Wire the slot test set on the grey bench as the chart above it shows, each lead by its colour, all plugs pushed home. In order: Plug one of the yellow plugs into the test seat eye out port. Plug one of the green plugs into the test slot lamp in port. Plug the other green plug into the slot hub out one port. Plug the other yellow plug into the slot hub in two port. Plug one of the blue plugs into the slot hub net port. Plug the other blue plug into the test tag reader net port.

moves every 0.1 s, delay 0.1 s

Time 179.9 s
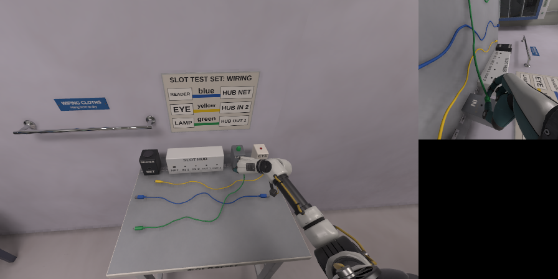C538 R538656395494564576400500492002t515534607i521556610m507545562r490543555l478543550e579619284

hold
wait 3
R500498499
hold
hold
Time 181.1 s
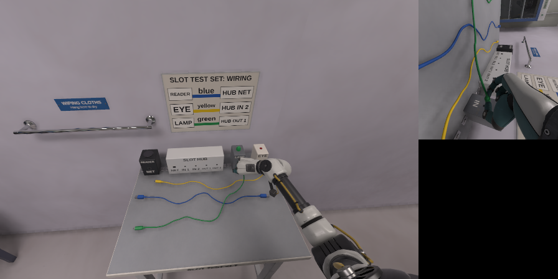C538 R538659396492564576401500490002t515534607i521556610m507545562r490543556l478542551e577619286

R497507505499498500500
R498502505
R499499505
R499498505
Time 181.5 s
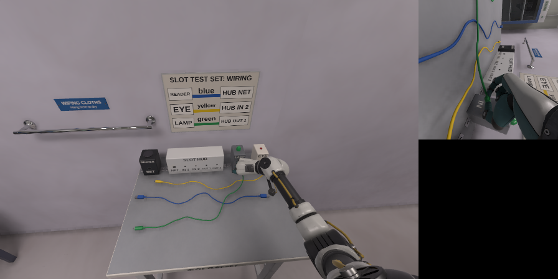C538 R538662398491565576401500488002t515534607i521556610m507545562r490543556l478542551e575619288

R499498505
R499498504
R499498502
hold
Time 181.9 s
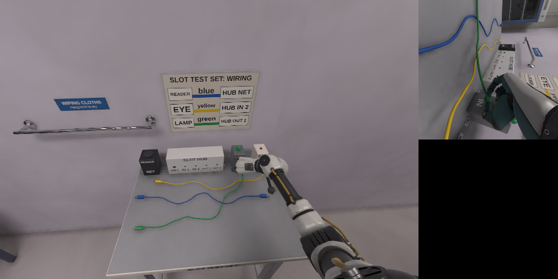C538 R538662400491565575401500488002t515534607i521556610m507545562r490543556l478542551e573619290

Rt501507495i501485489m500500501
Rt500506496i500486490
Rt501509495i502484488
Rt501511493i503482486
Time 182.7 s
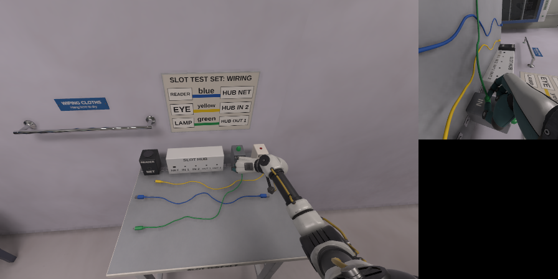C538 R538662401491565575401500488003t515533607i519556609m507545563r490543556l478542551e573619291

R499497504
R499497506
R499497508
R499498509
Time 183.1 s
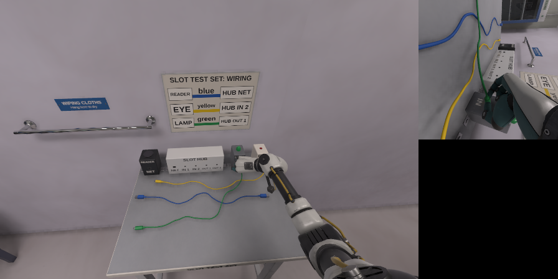C538 R537662402491565575401500488003t516533607i519556609m507545563r490543556l478542551e572618293

R499498510
R499498511
Rt500518488i505478483
R500499505
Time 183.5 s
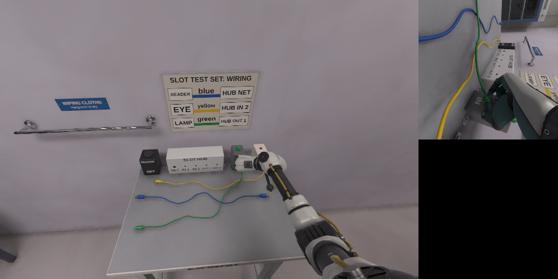C538 R537662404491565575401500488003t517533607i519556608m507545563r490543556l478542551e570618295

R500499502t503519487i504479485
R500498501
hold
R500499501
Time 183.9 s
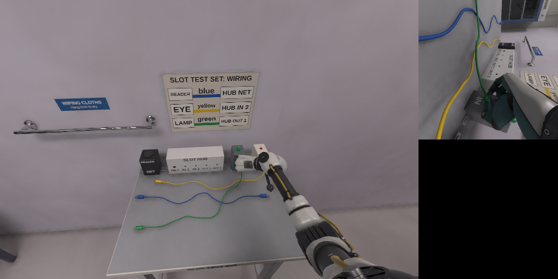C538 R537661403491565575401500488003t517533608i519556609m507545563r490543556l478542551e571618293

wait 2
Rt502511494i502487492
R499498501t500501499i500498499
Rt500498500i500502500
R499499500t500495501i500504500
Rt499491500i499512500m500499502r500499502l500499501
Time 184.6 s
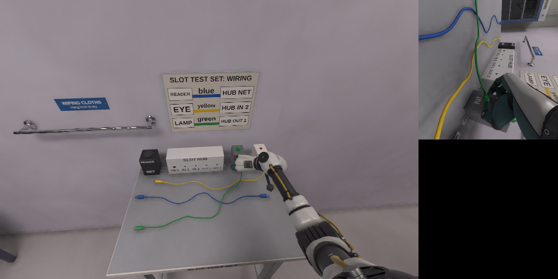C538 R537661404491565576401500488004t517532607i519557609m507545563r490543556l478542551e571618293

R499498498i498511499m500499506r500498503l500499504
R499490494t500498498i499507499r500498506l500499503
R500482489i499501499m500500506r500500504l501499505
R501478482t501502499m500500505r500500503
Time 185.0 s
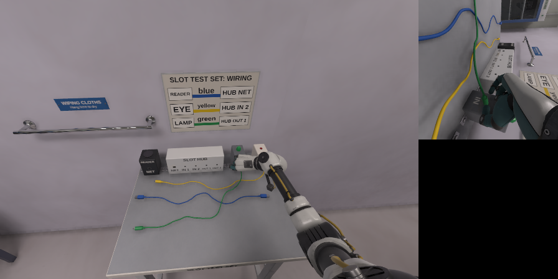C538 R537658402491565576401500488016t517525606i517568608m507544569r490541561l478540555e573618291

R502478476500501500500t500501500m500500505r500500502l500500503
R501480468497504502500r500500502l500500502
R499483462492508505500r500500502
R496488461486513508500r500500502
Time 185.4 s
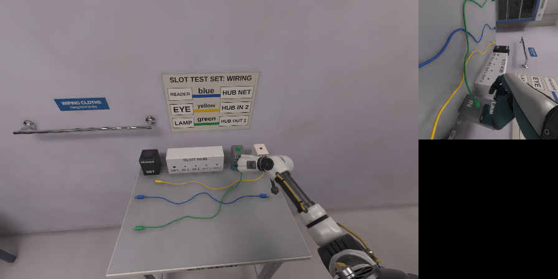C538 R538652392493567574400498492015t517526606i517568607m507544574r490541564l478540558e581617284

R495492464482517510500l501500501
R495495467480520511500r500499501
R495496468479520511500r500499501
R495497467479520512500
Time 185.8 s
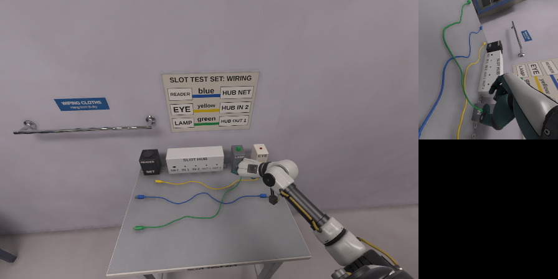C538 R537650377499583556403486518015t517526606i517568607m507544574r490541566l479540559e590615275

R496497468479520512500
R497497469480520511500l500499500
R496497472482518509500
R497498478486514507500
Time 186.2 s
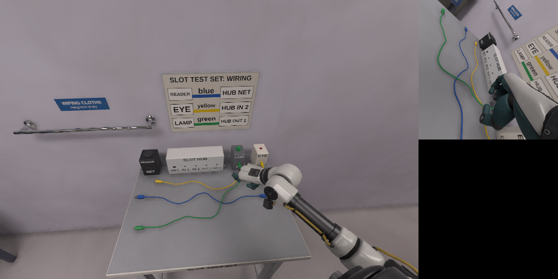C538 R536649363497595531415481549015t517526606i517568607m507544574r490540566l479539559e596612269

R497498486490509505500
R498499493495504503500
hold
hold
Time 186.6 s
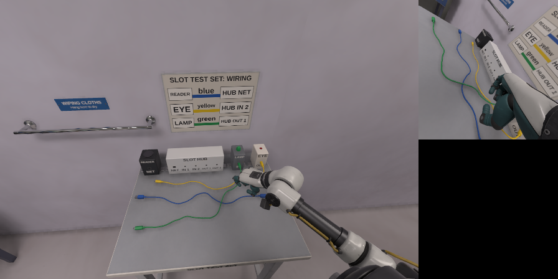C538 R535649358494598520422482560015t517526606i517568607m507544574r490540566l479539559e599609267

hold
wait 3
R498499501
hold
hold
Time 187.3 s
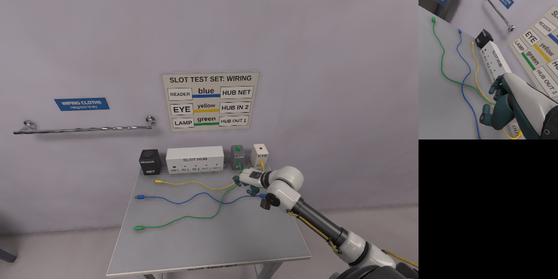C538 R535649358493598520422482560015t517526606i517568607m507544574r490540566l479539559e599609267

hold
B501502500
B503510501
B506521502
B510532503
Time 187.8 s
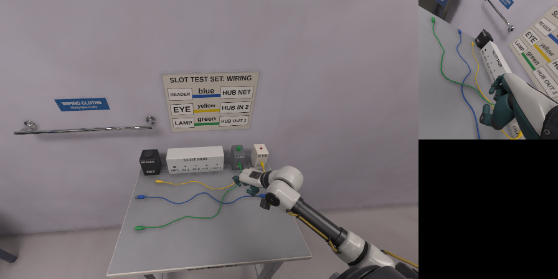C538 R534650358493598520422482560015t517526606i517568607m507544574r490540566l479539559e595610266

B513542504
B516550505
B518557506
B520563506
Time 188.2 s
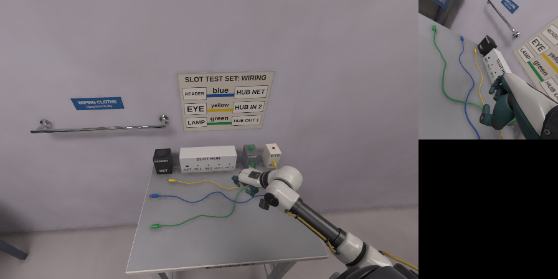C538 R534649358493598520422482560015t517526606i517568607m507544574r490540566l479539559e597611266

B520566506
B520566506
B520565506
B519562506
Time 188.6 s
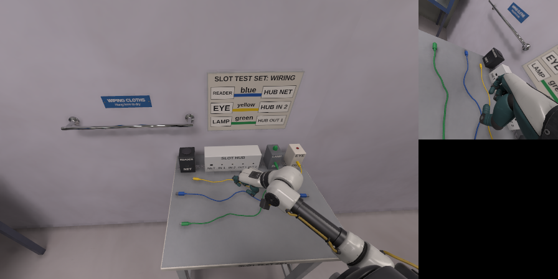C538 R535649358493598520422482560015t517526606i517568607m507544574r490540566l479539559e595610267

B517556506
B516550505
B513542504
B510532503
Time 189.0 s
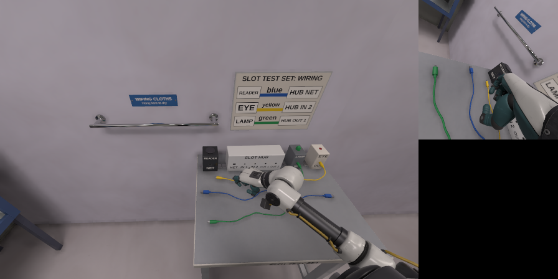C538 R536649358494598520422483560015t517526606i517568607m507544574r490540566l479539559e600609267

B507521502
B503510501
R502499499
hold
